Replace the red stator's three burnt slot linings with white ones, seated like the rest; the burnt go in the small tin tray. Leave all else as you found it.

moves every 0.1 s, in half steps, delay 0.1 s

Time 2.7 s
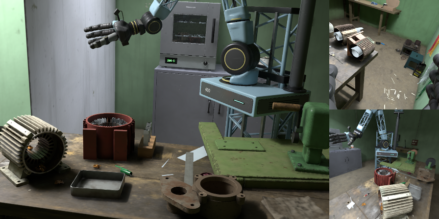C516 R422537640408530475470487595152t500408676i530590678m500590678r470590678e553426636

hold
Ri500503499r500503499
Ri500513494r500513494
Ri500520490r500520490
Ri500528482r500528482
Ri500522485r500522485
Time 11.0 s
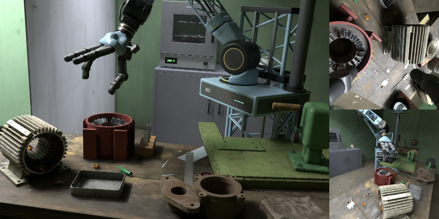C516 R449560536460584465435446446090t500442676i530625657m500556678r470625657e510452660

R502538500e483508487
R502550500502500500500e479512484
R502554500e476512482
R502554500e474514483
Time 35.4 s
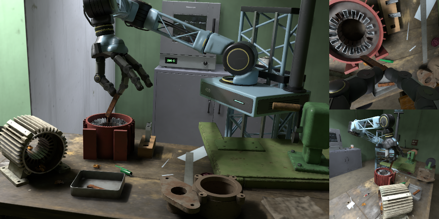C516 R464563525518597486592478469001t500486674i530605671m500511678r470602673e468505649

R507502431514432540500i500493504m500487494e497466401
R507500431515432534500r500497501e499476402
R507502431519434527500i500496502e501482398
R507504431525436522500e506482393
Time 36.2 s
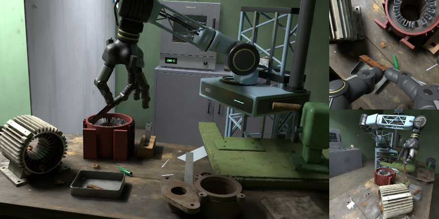C516 R466564498476596512579512560001t500486674i530595676m500511678r470594676e470494604

R507572444548448525500e529516366
R508584446548448529500e534522369
R509592449549448531500e539530372
R509602453550448535500e542542372
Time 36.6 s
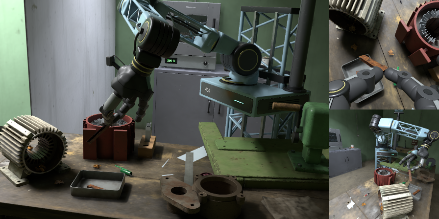C516 R467577486452583529549498587001t500486674i530595676m500511678r470594676e476497577

R510614457548448538500e547550375
R508614470534460530500e551530396
R504602487518478517500e554502420
R500570500e542488451
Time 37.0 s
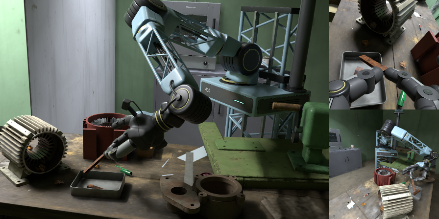C516 R468599477425558531520476595001t500486674i530595676m500511678r470594676e486505552

R500540502500498500500e524490475
R500516502
R498504502t500506498m500488495
hold
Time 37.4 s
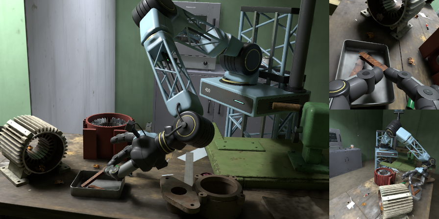C516 R468609477422555529518475595001t500486674i530595676m500511678r470594676e492504545

hold
R500508500t500504499m500490496
R502518500t500501499m500496498
R502520500t500499500m500500499
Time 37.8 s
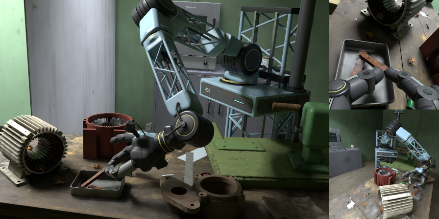C516 R468609477422556529518475595000t500487674i530595676m500511678r470594676e492504545

R500514502m500501500
R500506502t500498500
Rm500501500
R502492500t500496500m500502499
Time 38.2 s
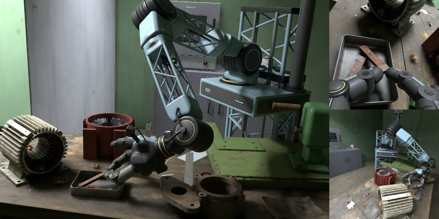C516 R469612477422556529518475595003t500486674i530595676m500513678r470594676e492506544

R500478502500502500500t500493501i500509496m500508500r500509496
R505448513495510497500t500489501i500517491m500511500r500519490e496468523
R510420529490522490500t500486501i500517490m500513500r500520489e490450545
R515398554482540483500t500487501i500516489m500511500r500517489e483434570
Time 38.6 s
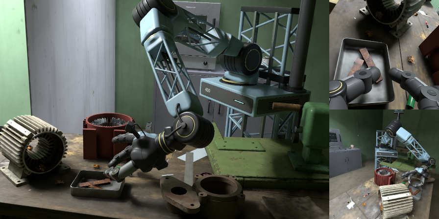C516 R469608478423557531520476595015t500480675i530602673m500518678r470602673e492502546

R523396575475556476500t500492501i500515489r500512490e475430592
R530418590469566475500r500509492e468438606
R531446596465568476500i500507494r500507494e465450615
R530474592464564481500i500503497e466462619
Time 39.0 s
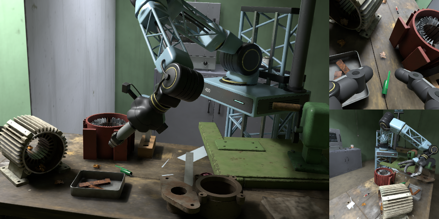C516 R473590489442570541544485588036t500469676i530620661m500529678r470619662e487489564

R530488590464560484500e471466622
R529496588465556488500e479468622
R528496582466554492500e487466623
R528498580467552496500e496464625
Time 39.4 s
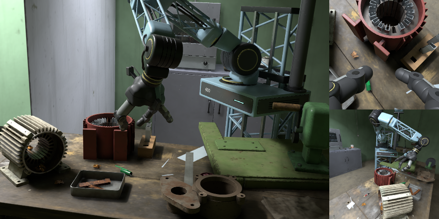C516 R481586510471588539580499560037t500469676i530624657m500529678r470625657e481480588

R527498578467548498500
R527498578467544500500
R529498578470544504500
R529498576471544506500e538454613
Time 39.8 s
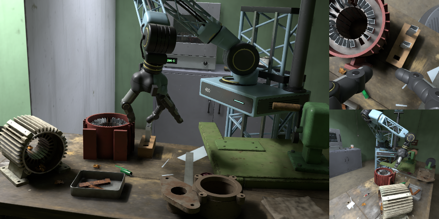C516 R486586526483595524595510529037t500469676i530624657m500529678r470625657e482472613

R528504572471540508500e542458604
R521518557477530507500e530474572
R515532536487520505500e513490534
R507536515e497506507
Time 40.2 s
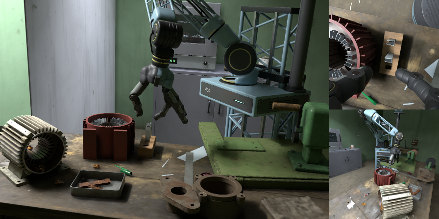C516 R491587540481598510598519499037t500469676i530624657m500529678r470625657e490463633

R503530506498502500500e491510496
R500516502e493508495
R500506500500500500500e495504497
R500500500
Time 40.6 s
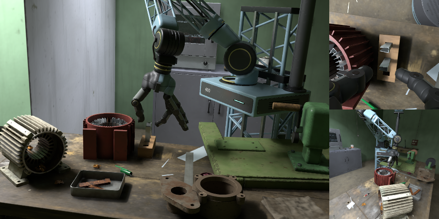C516 R492593542481598508598520495037t500469676i530624657m500529678r470625657e489464633

hold
R500502500t500502500m500498500
R500514498504502501500t500506500m500495500
R500526498509504502500t500509500m500491500
R498532498t500511500m500489500
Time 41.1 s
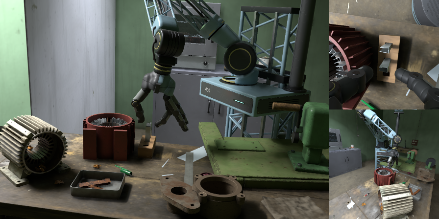C516 R492594542481598509598520494034t500470676i530624657m500528678r470625657e488464632

R494526499t500505500m500496500
R494516501t500504499i500498502m500495498r500498502
R496508501t500501500i500501500m500499500r500500499
R498502500t500505500m500496500
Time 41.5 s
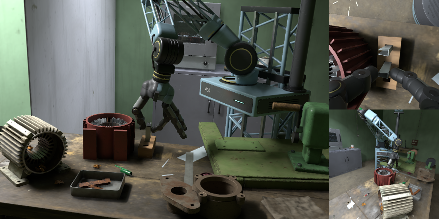C516 R491599542480597512598521494018t500478676i530624657m500520678r470625657e486467627

R498498500t500502500i500499500m500498500r500500499
R498490500t500505498i500497503m500493497r500499500
R500476500t500507497i500494505m500488495r500497502e511490512
R500446500i500493506r500495504e525476524
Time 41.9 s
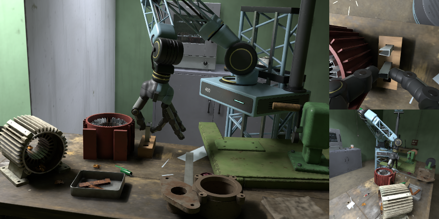C516 R491599542480597512598521494015t500480676i530621660m500518678r470619662e486467627

R500418500t500508497i500492506m500488496r500495504e539462533
R498396500i500493505r500496503e548452540
R491390498500506500500i500495504r500497502e550454535
R472400491500520502500i500494504e540464517
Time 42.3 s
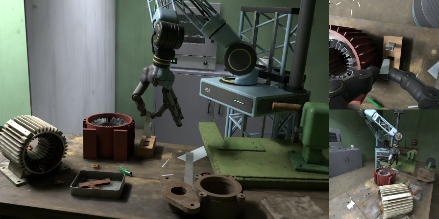C516 R491584542480597512598521494012t500482675i530612667m500517677r470611668e493460634

R450420483500536502500
R421452472502556502500i500498501r500498501
R406484465502568502500e478512439
R410518466502564502500r500497502
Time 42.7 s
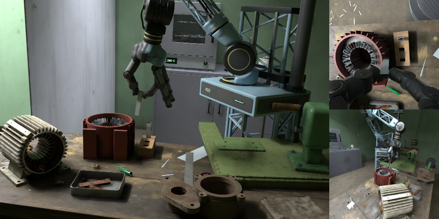C516 R481567539483597516593522471011t500482675i530603673m500517677r470608670e499454633

R428538477502550502500r500496502
R459540488501530504500
R483532495
R498516500498502502500r500497502
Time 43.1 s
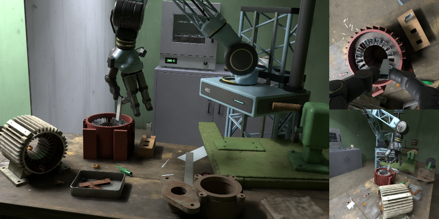C516 R467573533490597523576522439011t500482675i530603674m500517677r470603673e492460622

Rr500496502
R500500500500500500500
Rr500499500
Rr500498500
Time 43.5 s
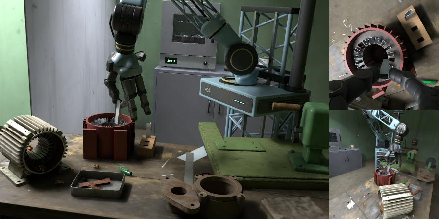C516 R466575533489597523575523438011t500482675i530603674m500517677r470599675e491461622

R500500500498502498500
R496502503485504487500r500496501e486520541
R495504505475506478500
R493508507482506483500
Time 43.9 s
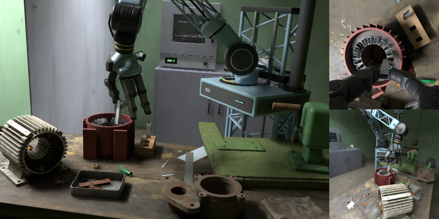C516 R467575533493598519575518437011t500482675i530603674m500517677r470597675e490462625

R498510500493502493500
R503514495
R500514502
R500512502
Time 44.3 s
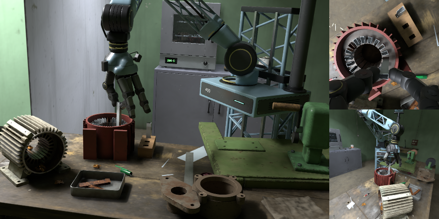C516 R466577533500599511575507434011t500482675i530603674m500517677r470595676e487466631

R502510498
R500510500
R498510502
R500508500e492508502
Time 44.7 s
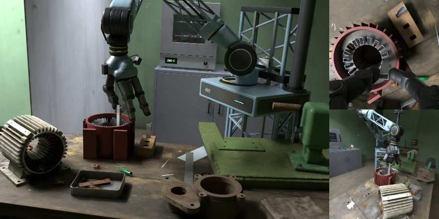C516 R466579533500599511575507434011t500482675i530603674m500517677r470595676e487466630

R500510500
hold
hold
hold
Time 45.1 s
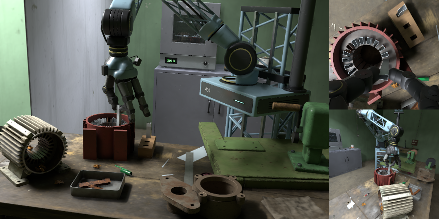C516 R466580533500599511575507434011t500482675i530603674m500516677r470595676e486467630

hold
R500500500
R500492500
R500484500
R500476500
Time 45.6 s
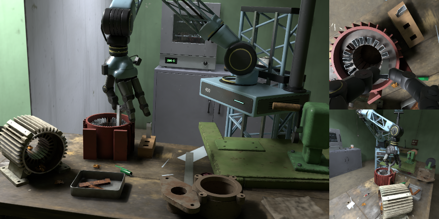C516 R466579533500599511575507434011t500482675i530603674m500517677r470595676e486467631

R500478500t500506498m500488495r500499501
R498488500
R498496502
R500498502
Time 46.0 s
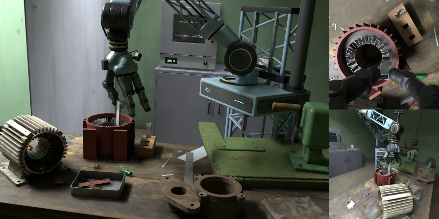C516 R466575533500599511575507434011t500482675i530603674m500517677r470595676e488465631

hold
hold
R502506500
R506510499
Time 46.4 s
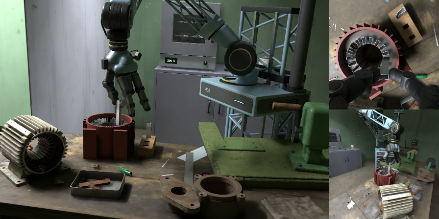C516 R466575534500599511575507434011t500482675i530603674m500517677r470594676e488465631

R506514499
R502514500
R500514500
R500512498
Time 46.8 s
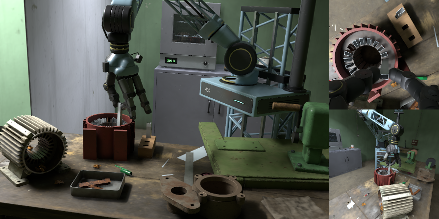C516 R467577533500599512575507434011t500482675i530603674m500517677r470594676e487466631

R500510500
R500508500e492508502
R500508500
R500508500
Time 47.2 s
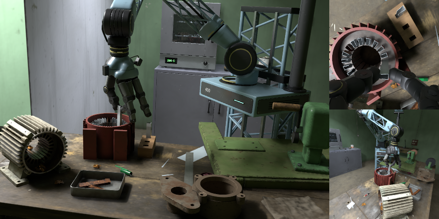C516 R467580533500599511575507434011t500482675i530603674m500517677r470594676e486467630

hold
hold
hold
R498502500502500498500
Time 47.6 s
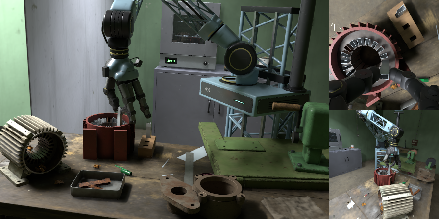C516 R467581533500599511575507434011t500482675i530603674m500517677r470594676e486467630

R496506501499498494500
R494522501487498486500
R495536505473500479500
R494542509462502471500e469572594
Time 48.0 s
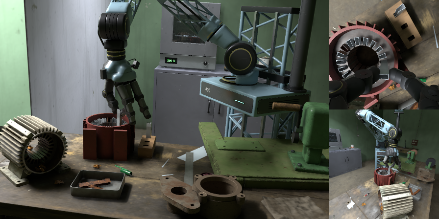C516 R466584533507600506576499435011t500482675i530603674m500516677r470594676e483471632

R494540509457502468500e481562593
R495524507469502477500e493536560
Rt500504499m500486494e499512527
hold
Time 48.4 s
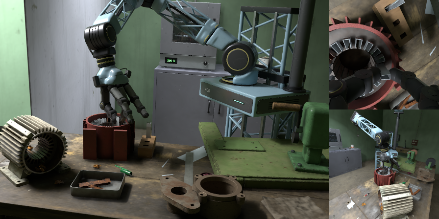C516 R465590534525596484572471437011t500483674i530603674m500517678r470594676e479482648

hold
R498510502484502489500t500503500i500504498m500489496
R496520503471502477500t500501500i500502499m500496499e478574567
R495520507476502480500t500499500i500499500m500501500e485554548
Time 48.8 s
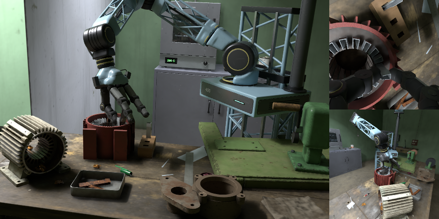C516 R465591534529593477570463439011t500483674i530604673m500518678r470594676e478484651

R498514500i500498501e496514513
Rt500498500m500500499e502496498
R498500502t500499500
R498488502t500497500i500503498m500502499r500504498
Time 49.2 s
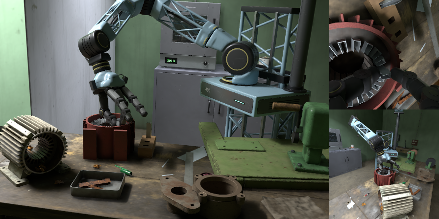C516 R464593535534589470568455442016t500481674i530603673m500520678r470594677e477490657

R500476500500502500500t500495500m500504499
R496468501505514505500t500495500
R490466500510528510500i500503499r500503499
R487474498517542515500t500498501i500510493r500514492
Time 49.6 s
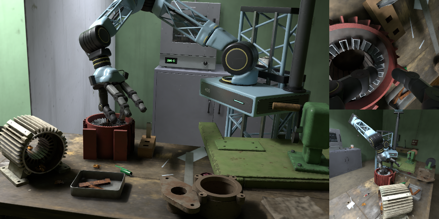C516 R464589535532590470566456439022t500477674i530605672m500523678r470597675e479486657

R485490499521550516500t500498501i500513491r500516490
R484498499523556514500i500512491r500516490
R484498499523562512500i500509493r500514490
R482496499525566512500m500500501r500510493e556418402
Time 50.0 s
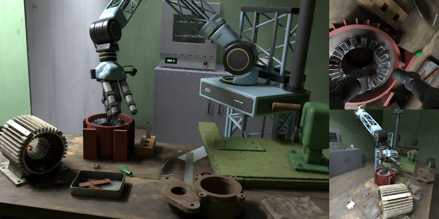C516 R461587534513596475544472415026t500475675i530615665m500524678r470612666e490466646

R482498499528572507500i500506495r500508494
R480498500527576503500r500505496
R480500502522578500500i500505496
R482498503520578498500
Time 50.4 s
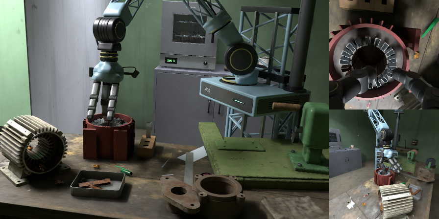C516 R456587535499600493489492401026t500475675i530623659m500524678r470624658e500452625

R485500507516578497500e509494443
R485500505511578496500i500501499
R485500509507578497500
R488500511504578497500
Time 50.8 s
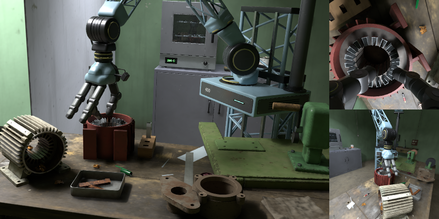C516 R453587536501600503437503422026t500475675i530623658m500524678r470624657e503450613

R492500512502578500500i500502498
R494500513500578502500e518488486
R497500515499578506500
R499500516498578511500
